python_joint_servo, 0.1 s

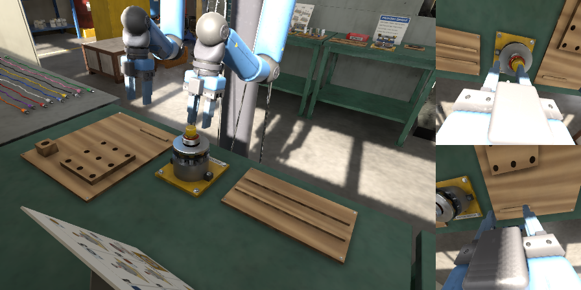R joints -22 3 119 0 -114 22, 431 -72 167, 14 5 -99, 1 -100 -5, 60. L joints -5 2 123 -1 -114 5, 456 183 183, 20 0 -98, 0 -100 1, 37. Torso joints 807. Base. Camera 956 550 516, -71 -43 -55, -55 83 5
right.servo_j([-0.392, 0.056, 2.074, -0.006, -1.983, 0.385])
right.gripper.move(0.060)
left.servo_j([-0.094, 0.040, 2.143, -0.015, -1.983, 0.091])
left.gripper.move(0.037)
torso.move(0.807)
base.move(0.000, 0.000, 0.000)

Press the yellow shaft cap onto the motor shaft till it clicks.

left.servo_j([0.044, 0.005, 2.181, 0.002, -1.986, -0.038])
